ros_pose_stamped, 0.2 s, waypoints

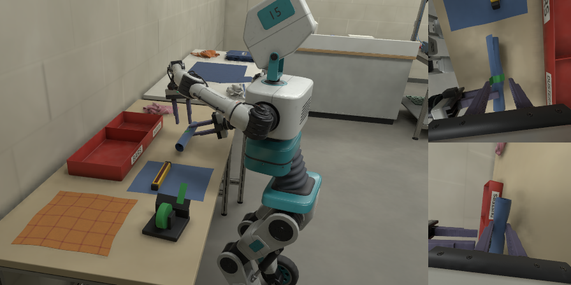R 483 -129 64, 92 25 -31, -30 -9 -95, 31. L 504 -71 128, -13 -4 -99, 96 25 -14, 51. Base. Camera -272 1360 770, 36 -84 -42, -91 -41 5
right_pose: {position: {x: 0.4829, y: -0.1293, z: 0.0635}, orientation: {x: -0.645, y: 0.490, z: -0.357, w: 0.465}}
right_gripper: {position: 0.0314}
left_pose: {position: {x: 0.5038, y: -0.0706, z: 0.1278}, orientation: {x: -0.611, y: -0.788, z: 0.055, w: 0.041}}
left_gripper: {position: 0.0506}
base: {forward: 0.0000, left: 0.0000, turn_left: 0.000}

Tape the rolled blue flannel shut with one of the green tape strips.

right_pose: {position: {x: 0.4783, y: -0.1233, z: 0.0732}, orientation: {x: -0.619, y: 0.470, z: -0.382, w: 0.500}}
right_gripper: {position: 0.0255}
left_pose: {position: {x: 0.5051, y: -0.0630, z: 0.1363}, orientation: {x: -0.610, y: -0.788, z: 0.068, w: 0.049}}
base: {forward: 0.0000, left: -0.0001, turn_left: 0.000}
